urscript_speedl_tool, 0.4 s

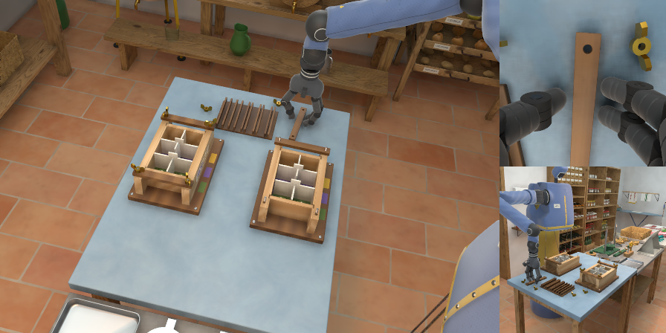R 272 1105 1214, 0 100 0, 95 0 -31, 31, tips 0 -28 177, 15 26 178, -15 26 178. Base. Camera 1108, 7 75 66, 100 -9 0

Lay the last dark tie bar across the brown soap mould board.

speedl(in_tool([0.001, 0.001, 0.001, 0.00, 0.00, 0.00]), a=5)
rq_move(219)
set_thumb([0.000, 0.014, 0.001])
set_index([0.000, -0.011, 0.000])
set_middle([0.000, -0.013, 0.000])
set_base([0.000, 0.000, 0.000])
